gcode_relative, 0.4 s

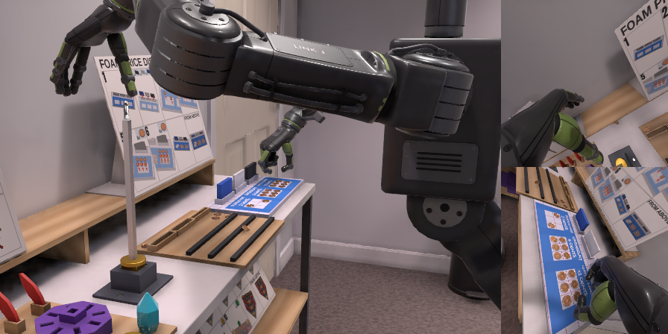R 432 -466 37, -1 -1 -100, 70 72 -2, 18, tips 17 24 107, 17 70 108, 7 44 72, -10 42 62, -22 39 57. L 563 189 325, 0 0 -100, -100 0 0, 96, tips 15 12 123, 21 -106 124, 4 -106 125, -13 -107 122, -28 -104 102. Base. Camera 45 958 395, 30 -93 -22, -95 -31 1

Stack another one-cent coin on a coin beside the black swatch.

T1 G91 G1 X4.5 Y91.5 Z6.4 A0.3 B-0.2 C6.7 S18.4
T1 M100 (ring) 0.3 -1.0 0.3
T1 M100 (little) 0.8 0.3 1.1
